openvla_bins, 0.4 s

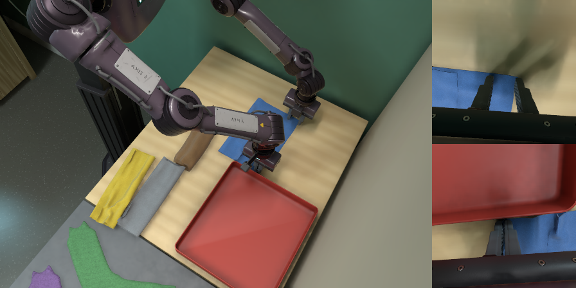R 141 79 1265, 0 49 87, -83 -49 28, 2. L 281 -89 1361, -5 46 88, 84 49 -21, 31. Base. Camera 1957, 2 -48 -88

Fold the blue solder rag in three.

128 128 128 128 128 128 0 130 127 124 128 128 128 72 128 128 128
